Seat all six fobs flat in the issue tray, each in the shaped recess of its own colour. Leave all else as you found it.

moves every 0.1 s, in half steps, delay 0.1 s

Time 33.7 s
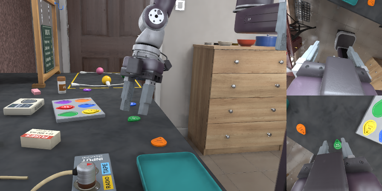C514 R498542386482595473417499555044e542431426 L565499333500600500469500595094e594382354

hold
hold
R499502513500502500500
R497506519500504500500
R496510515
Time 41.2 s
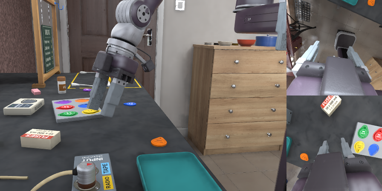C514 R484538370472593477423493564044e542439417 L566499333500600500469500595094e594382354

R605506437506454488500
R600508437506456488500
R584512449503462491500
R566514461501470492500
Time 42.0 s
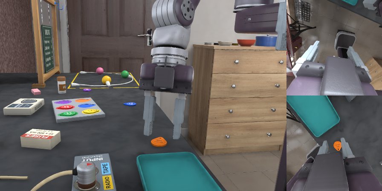C514 R513542351494597476403500524044e552444408 L565499333500600500469500595094e594382354

hold
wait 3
R502498503
R501498504
hold
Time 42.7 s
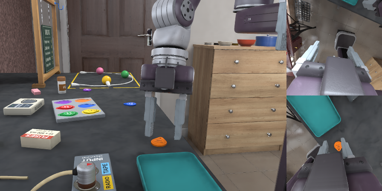C514 R513542352494597475403500524044e551444408 L566499333500600500469500595094e594382354

hold
hold
R495502513500502500500
R489506522498504501500
R491510519
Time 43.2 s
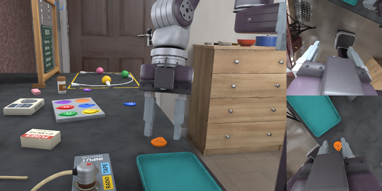C514 R512543354493597475403500525044e551443409 L566499333500600500469500595094e594382354

R494512509
R500512503
R501510502
R502508503
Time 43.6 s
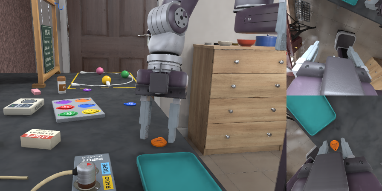C514 R511546355493597475403500525044e550446410 L565499333500600500469500595094e594382354

R501502502
hold
R501498502
hold
hold
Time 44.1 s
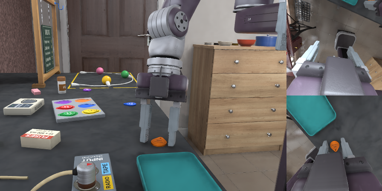C514 R511547355493597475403500525044e550447410 L565499333500600500469500595094e594382354

R502498503500500500480
hold
hold
hold
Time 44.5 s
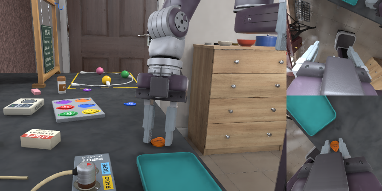C514 R511547355493597475403500525031e550447410 L566499333500600500469500595094e594382354

R498492504500502500500
R496482508500502500492
R484474523500508500500
R467470543502516499500
R449472563503522498500
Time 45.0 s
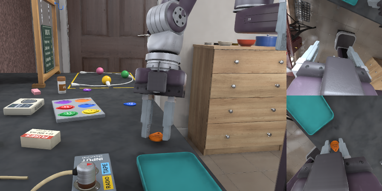C514 R508543358492597475405500530031e548441412 L566499333500600500469500595094e594382354

R432478584503530498500
R421484597502536499500
R419490601503536500500
R419496601503536500500
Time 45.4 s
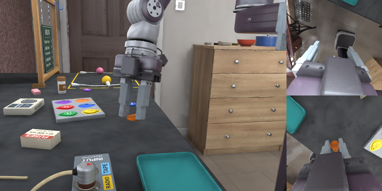C514 R491539379487597480416500554031e539436422 L565499333500600500469500595094e594382354

R417498602503538500500
R416498603501538502500
R416498603501538502500
R417500602500538503500
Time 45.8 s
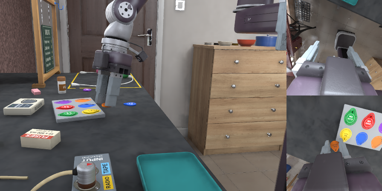C514 R475539398483597484432500573031e531438434 L565499333500600500469500595094e594382354

R417502602500538503500
R427506590500534503500
R443508572500526503500
R459508550501518504500
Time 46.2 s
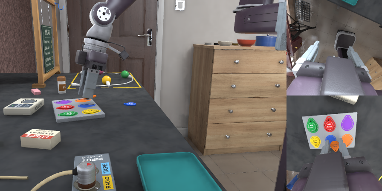C514 R459540418479597488453500588031e526447445 L565499333500600500469500595094e594382354

R478504528500510503500
R494500512500506503500
R500498503
hold
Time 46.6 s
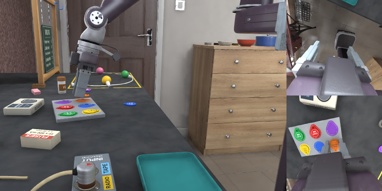C514 R454541424476597490460500592031e525449447 L565499333500600500469500595094e594382354

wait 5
R503498500
hold
R503498500
hold
hold
R504502499
